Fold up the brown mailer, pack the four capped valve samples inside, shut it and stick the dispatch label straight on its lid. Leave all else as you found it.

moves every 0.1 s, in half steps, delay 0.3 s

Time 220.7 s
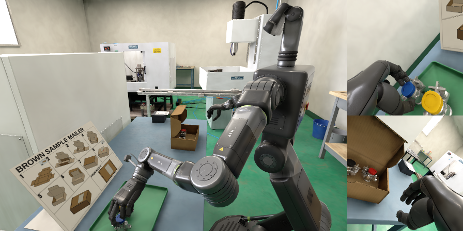C520 R560617553472594520422465552021t515529624i521564625m504565626r487566621l472567609e669570554 L447637370486597478553526581034t515478624i524429625m507430625r490460566l478461559e519577345

Lt500501500m500503500
Lt500493498i500505499m500504498r500500499l501500499
Lt501486497i499509499m499506497r500500497l501500497
Lt501482496i499509498m499507497
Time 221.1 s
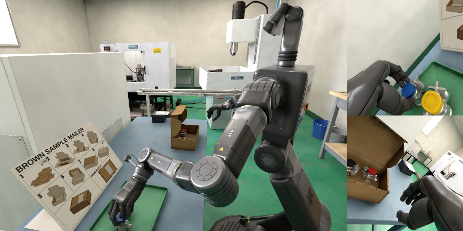C520 R560617553472594520422465552021t515529624i521564625m504565626r487566621l472567609e669570554 L447637370486597478553526581030t515477624i524430625m507434626r490460566l478461559e519577345

L498490501t502481495i499509498m499508497r500500497l501499497
L501474502t502481495i499510497r500500497l501499497
L501446502t502480495i498512497m500510497e488466486
L501416502r500499497l500500498e485448482
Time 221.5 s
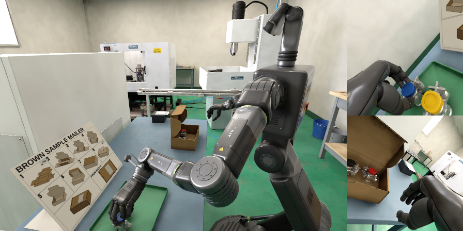C520 R560617553472594520422465552021t515529624i521564625m504565626r487566621l472567609e669570554 L447637370486597478553526581025t515474624i524432625m506436625r490460563l479461556e519577345

L510412515500504500500t502477493i498514496m500511496r500499497l500500498e487448482
L526438541500514500500t502474491i498515496m500512495l500500498
L541468565499522498500t502471489i498517495m500513494r500499498l500499498
L550484581499528498500
